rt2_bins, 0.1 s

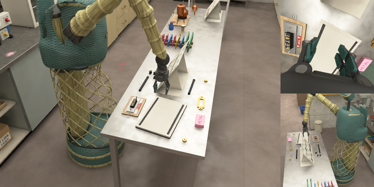R 632 -282 141, 1 0 -100, 99 -12 1, 63. Base. Camera 733 -1677 1149, -14 79 -60, 99 17 -1

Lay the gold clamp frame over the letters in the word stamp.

0 150 127 126 127 127 129 111 128 128 128
